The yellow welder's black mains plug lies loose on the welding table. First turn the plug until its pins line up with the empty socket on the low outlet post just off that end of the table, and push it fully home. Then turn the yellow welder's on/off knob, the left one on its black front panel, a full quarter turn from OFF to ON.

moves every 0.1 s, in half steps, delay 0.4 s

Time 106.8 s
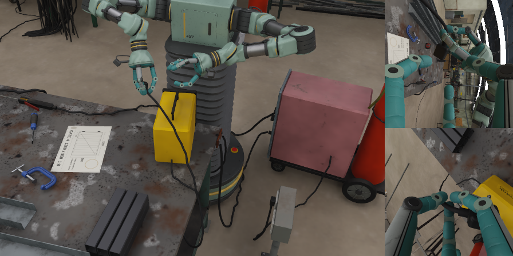C542 R457716546514579441519557580007t500489647i509505646m490506647e401667634 L482710567408513462508413451062t500539646i534481646m466481647e604683586

R502494501545504506500 L464540488454508515500
R502492501540504505500 L471532492462508511500
R503494503533504502500 L479524497471506509500
R503494503527504502500 L485516499481504505500
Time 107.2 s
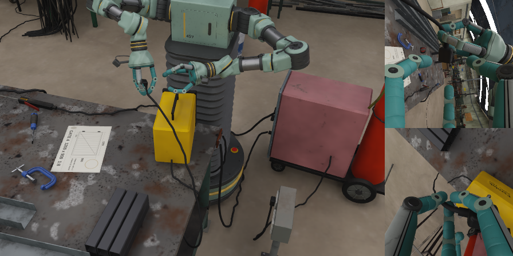C542 R456716546512589456520542589007t500489647i509505646m490506647e408665630 L477716565406499465512405472062t500539646i534481646m466481647e600699582

R501494504519502502500t500501499m508494495
R501496504513502501500i501501501
hold
Rm508494495
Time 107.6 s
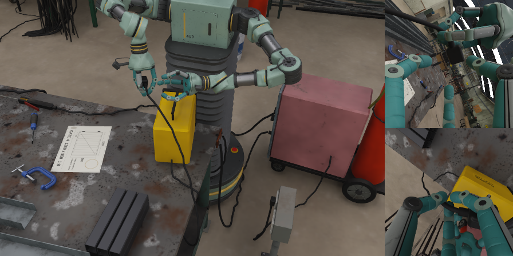C542 R456716546508597477521521596007t500489647i509505646m490506647e419662623 L472722563406485471518402493062t500539646i534481646m466481647e596713580

Rt500502499
hold
Rm508494495
Rt500503500
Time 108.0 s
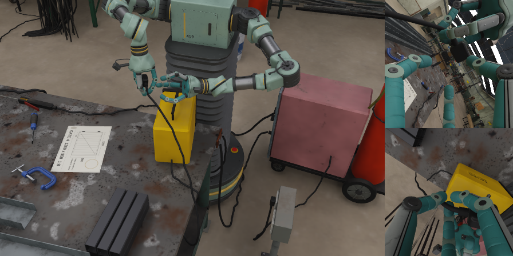C542 R457716546508599486522512597008t500488647i510506647m490506647e425662620 L471723563405483472519402497062t500539646i534481646m466481647e595716581

R499496504i499500499
Rt500503499 L499496504
hold
L497494505
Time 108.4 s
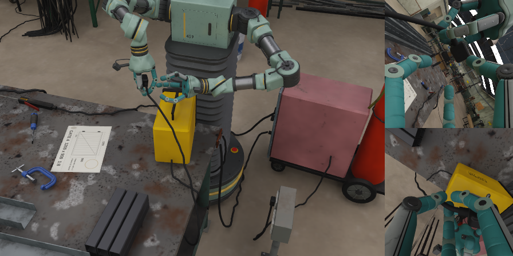C542 R457716546508599486522512597008t500488647i510506647m490506647e425662620 L471723563405483472519402497062t500539646i534481646m466481647e595716581

Rm508493494
hold
hold
hold
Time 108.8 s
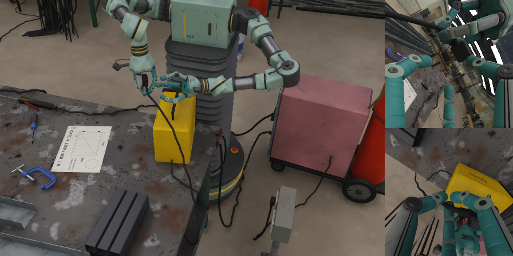C542 R457716546507599486522512597006t500489647i509506646m490506647e425662620 L471723563405483472519402497062t500539646i534481646m466481647e595716581

hold
Ri500500501 L497490505508498500500t500497500i497501500m503502500
L496482507519498502500t500496499i494503499m506503499
L492472508533496500500t500485496i481511494m519511494
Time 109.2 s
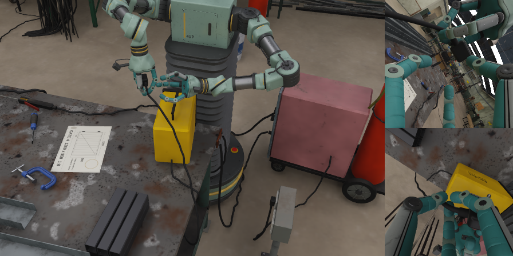C542 R457716546507599486522512597006t500489647i509506646m491506646e425662620 L471723563405483472519402497062t500539646i534481646m466481647e594716580

L488464511544494502500t500496499i495503499m505503499
L486456512551494500500t500502501i504498501m496498501
L482456512556492501500i509494503
Ri500499499 L475458506551494500500i506496502
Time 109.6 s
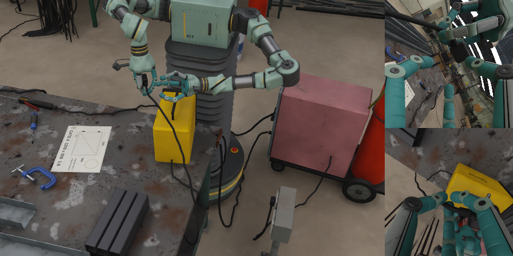C542 R457716546507599486522512597006t500489647i509506647m491506646e425662620 L470722563406484471519402492054t500536646i530483646m470483646e594715580

L463466501543494500500
Rt500502499 L455476492
Ri501501500 L451486485
Rm507493495 L453492484
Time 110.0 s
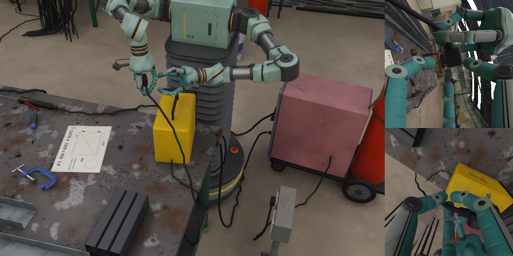C542 R457716546507599486522512597006t500489647i509506647m491506646e425662620 L468716564407492464521408467052t500534646i529483646m471483646e592708579

L460496487502500500500e461494491
L471496490e466492494
L478498495e476496495
hold
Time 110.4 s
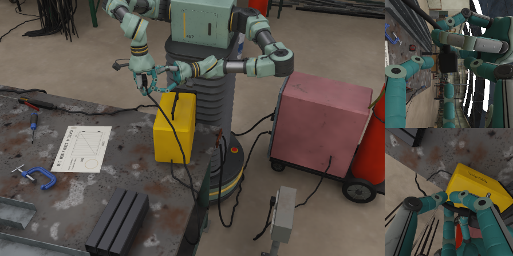C542 R457716546507599486522512597006t500489646i509505646m491506646e425662620 L462713562408498462521414454054t500535646i530482647m470483646e586701577

hold
L498496500
hold
Ri500501500
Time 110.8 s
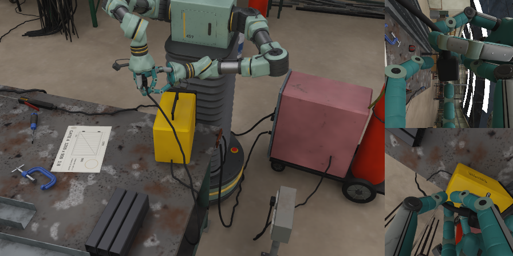C542 R457716546507599486522512597006t500489646i510505646m491506646e425662620 L457713560408498462521414453054t500535646i530482647m470483646e580700576

Ri500501501
L499496504i499501500
Rm507492496 L497498505t500497499i495503498m505503499
L493498504t500498500i497502500m502501500
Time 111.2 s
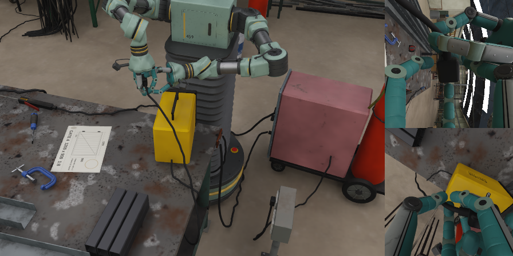C542 R457716546508599486522512597006t500489646i510505646m491506646e425662620 L456713560408498462521414453054t500535646i530482647m470483646e579700575

Lt500496501i496502501m503502501
Rm507493495 Lt500497501i498502501m503501501
Rt500503499i499501499 Lt500496500i496502500m504502500
Lt500495500i495503500m505503500
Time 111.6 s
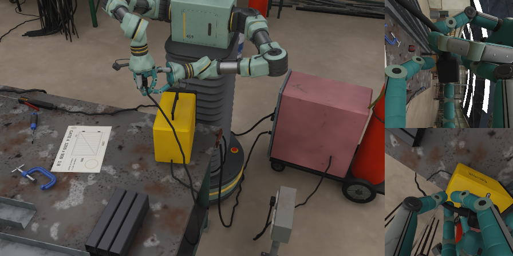C542 R457716546507599486522512597007t500489647i510506647m490505647e425662620 L456713560408498462521414453050t500534646i528484646m472484646e579700575

Rm507494495 Lt500495500i499500500m504503500
Rt500503499 Lt500501500m504502500
Lt500501500m505502500
Rt500503499 Li500501499m505502500
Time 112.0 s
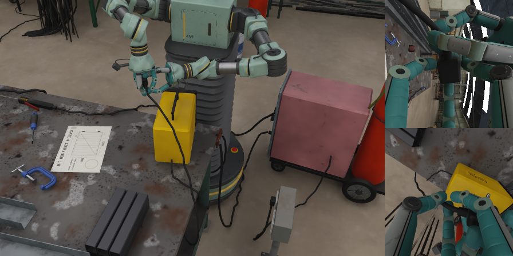C542 R457716546508599486522512597006t500488647i509506647m491505647e425662620 L455713560408498462521414453043t500530647i525485647m475485647e578700575

Rt500504499 Lt500498499i498502499m501501499
Ri500500501 Lt500485494i481512491m517510490
Lt500477490i472517485m526515484
Ri501500500m507494494 Lt500475488i469518481m529517480
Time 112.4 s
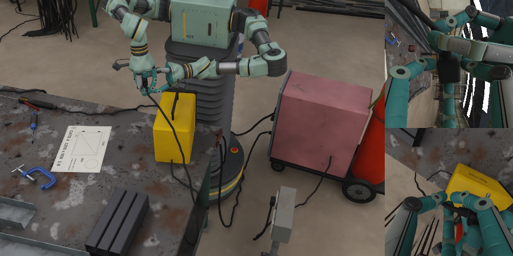C542 R457716546508599486522512597006t500488647i509506646m490505647e425662620 L455713560408498462521414453039t500529647i525484647m479488647e578700575

Rt500504498 Lt500472485i467521477m532518476
Lt500468482i465524473m535520472
Lt500465479i463527468m539522466
R499496504t500503498 Lt500462476i460529462m541524461
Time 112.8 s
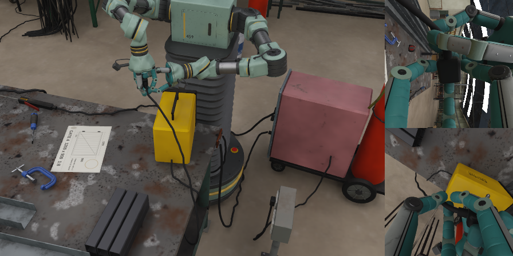C542 R457716546508599486522512597006t500489647i509506647m490505647e425662620 L455713560408498462521414453033t500526646i521486646m482490645e578700575

Rm508494495 Lt500461474i458530459m542524458
hold
Lm541524459
Ri500500501
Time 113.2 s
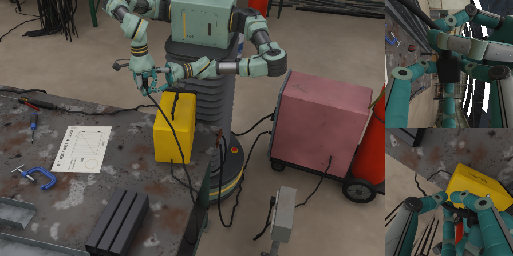C542 R457716546507599486522512597006t500489647i510506646m490505646e425662620 L455713560408498462521414453031t500525645i520485645m483490645e578700575

hold
Rt500504498
Rt500494498i508505500m500500496 Li459531458
Rt500487498i515508499m494504496
Rt500485499i516509499m492505497
Ri514510500m490506499
Rt500497502i510509500m492504501
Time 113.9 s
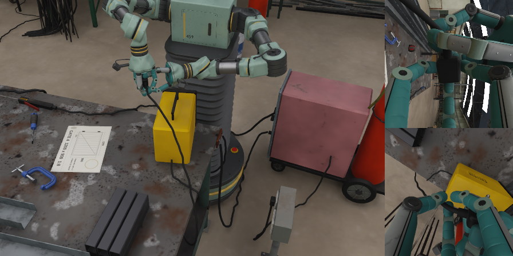C542 R457716546507599486522512597007t500489647i510506647m490505646e425662620 L455713560408498462521414453030t500525645i520485645m484490644e578700575

Ri505507500m495503503
Ri501505500m498502503
Ri498503500 Lt500461474i459532458m540523461
Ri496502500
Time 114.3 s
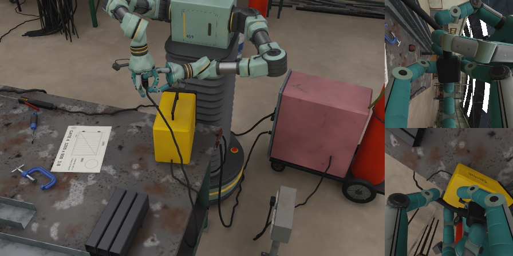C542 R456716546507599486521512597035t500474645i526512646m482510643e425662620 L456713560408498462521414453030t500525645i520485645m484491644e579700575

Ri494501501m500500501
Ri493500501
Ri493500501
Ri493500500
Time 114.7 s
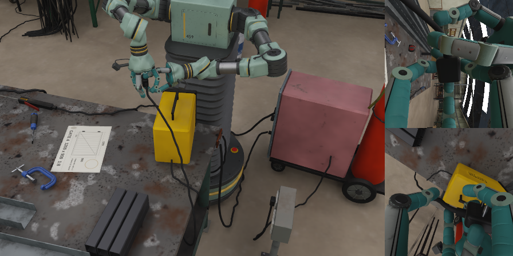C542 R456716546508599486522512597040t500475647i530516646m478513646e425662620 L456713560408498462521414453029t500525645i520485645m485491644e579700575

Ri493500499
Ri493500499 Lt500460473i459532457m539523462
Ri493501499
hold
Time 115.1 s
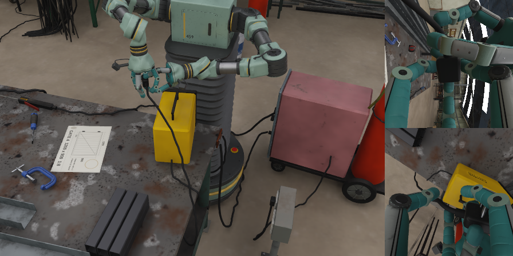C542 R456716546508599486522512597038t500475647i526514647m478513647e425662620 L456713560408498462521414453029t500525645i521486645m485491644e579700575

Ri494501499
Lm538522463
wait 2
R503494495500490502500
R502488489499482504500
R502470489499482504500
R497446497i498501500 Lt500460472i459533456m538522464
R491418506499494502500i503500500
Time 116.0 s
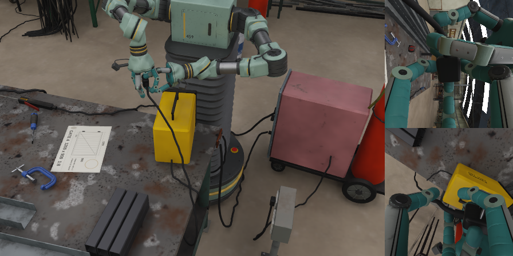C542 R456716546508599486521512597034t500475647i521512647m478513647e425663620 L456713560408498461522414453029t500525645i521486645m486491644e579701575

R479400517498492500500i504499501
R447412535497480503500
R412434554495466503500i502499500 Lt500460473m537522465
R385458571491456506500
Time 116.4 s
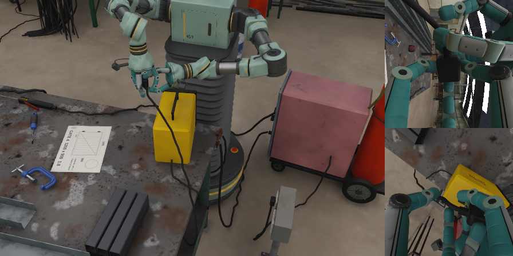C542 R456713544508599486513512598033t500475647i517514646m478513647e428662619 L455713560408498462521414453029t500525645i521486645m486491644e578701575

R374472582489450507500 L498498500500498500500
R374478592485446508500 L500504482508490500500
R380482599483444508500 L506510455519482502500
R388484607482442510500 L515518424532470505500
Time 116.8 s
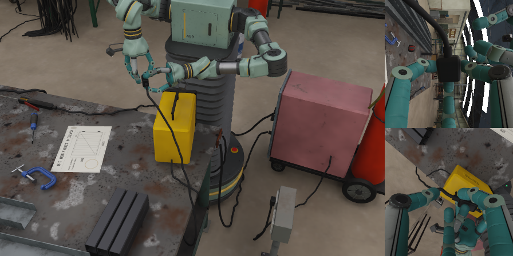C542 R448699549507599485502515599034t500475647i521512647m478513647e423654627 L456713560408498462521414453029t500525645i521486645m486491644e578700575

R395488611479440513500e388508625 L527526399543460506500m537522466
R403490618475438516500 L543530381550448511500
R408494623474438519500 L560530373553442514500
R418498631471438523500 L578526372552436520500e500514500
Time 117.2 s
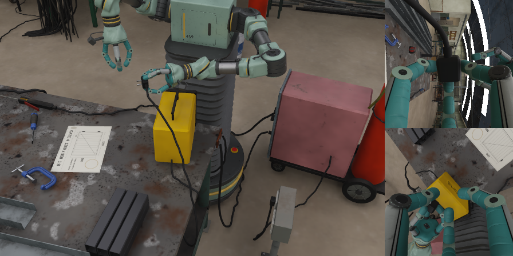C542 R431696560508598481477521595035t500475647i521512646m478513647e407652639 L456714557409499458523416451029t500525645i521486645m486491644e578701575

R425502635467438526500 L592524377551434525500i459533456m536522467
R436508637464438531500 L606522386548432530500
R446514636465440533500 L617522394545432534500
R459516623467448535500 L627520404542430537500
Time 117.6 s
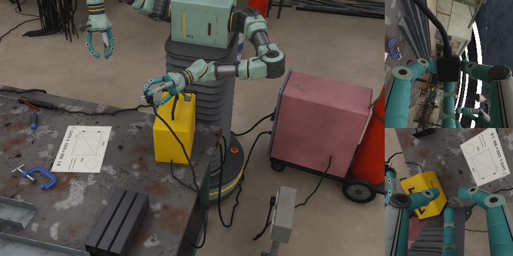C542 R414694577509595471446529579035t500475647i521512646m478513647e389654661 L461718540421508439540431439029t500525645i521486645m486491644e577703575

R472518607471456532500 L636522414538428538500e520532506
R483516584475466526500 L640524425534426539500i459534455m536521468e514530505
R491512564480474521500 L645526435530424540500e516532506
R495506540487484515500 L648528448527424543500e514536507
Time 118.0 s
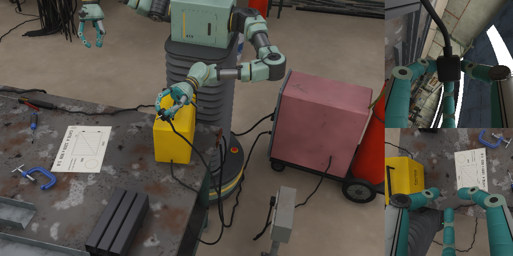C542 R403695598506590456420531551035t500475647i521512646m478513647e376665686 L476723520445518418570456443029t500525645i521486645m486491644e579706575

R499502523 L650530458522422542500t500460473m534522470e512538507
L651532470520420540500e508536506
L650536481516418539500m531523471
L648538491511416536500
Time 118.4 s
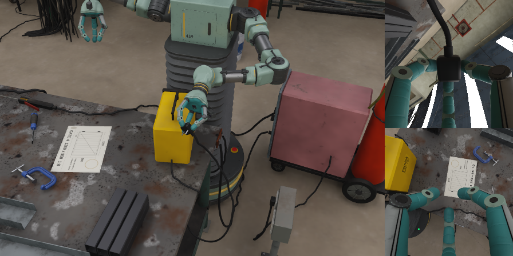C542 R399698612504583444407523528035t500475647i521512646m478513647e371680703 L498727507475527407594482469029t500526645i523487645m487491644e582711576

L645540502506414534500
L639542514500412527500i456531454
L635544523494410520500
L631548530488410511500m530523472e464570513
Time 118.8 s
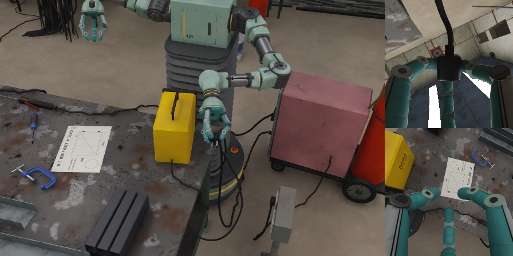C542 R398699615502581442405520524035t500475647i521512646m478513647e370683706 L525734500512537408598508516029t500526645i524489646m488491644e585719578

L628550535482410504500e459576516
L631550541476412493500e460580522
L634550544472416486500e461586528
L634546546471426480500i456530454m529524473e471586534
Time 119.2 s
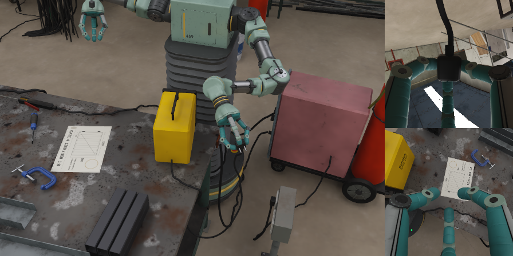C542 R398699615502581442405520524035t500475647i521512646m478513647e370683706 L545740502542542419582521553029t500526645i524489646m488491644e583726579

L632538545472436478500e484576535
L618530540476450479500e493562532
L603522535479460482500t501461475i457530457m527523476e500546527
L579516528484472485500t501466480i462528465m521520483e503532520
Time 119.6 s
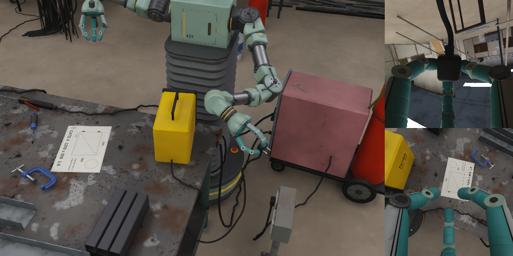C542 R398699615502581442405520524035t500475647i521512646m478513647e370683706 L566748508575534443549528582029t500526645i524489646m488491644e578738582

L558510521489480490500t501470483i466527471m516518488e501522514
L536506514494488493500t501468483
Lt501465480
hold
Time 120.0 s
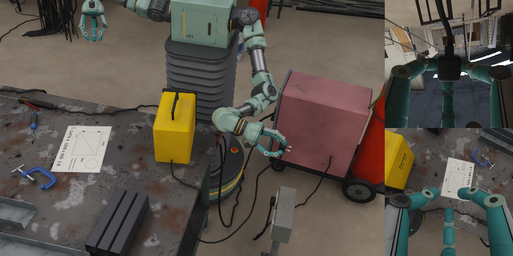C542 R398699615502581442405520524035t500475647i521512646m478513647e370683706 L586753514592519466526536589029t500526645i524488645m488491644e577749588

hold
hold
hold
hold
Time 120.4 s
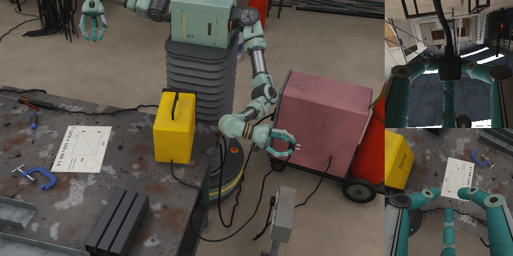C542 R398699615502581442405520524035t500475647i521512646m478513647e370683706 L593754517595513473520539590030t500527645i523489645m486492645e578753590

L504498501
hold
Lt501465479m516517488
hold
